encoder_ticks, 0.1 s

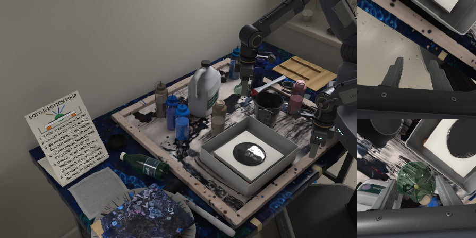R joints -18 43 -4 80 -19 64 33, 538 -104 1027, 1 0 -100, 15 99 0, 65. L joints 24 26 37 130 -53 46 -149, 333 184 956, 0 0 -100, -39 -92 0, 44. Torso joints 581. Base. Camera 836 1064 1854, -2 -76 -64, -100 3 0
1844,2537,2004,2956,1832,2771,2427,65,2325,2346,2464,3528,1445,2575,347,44,581,0,0,2048

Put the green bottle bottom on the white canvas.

1792,2575,2021,2928,1832,2784,2447,64,2325,2346,2464,3528,1445,2574,347,44,581,0,0,2048
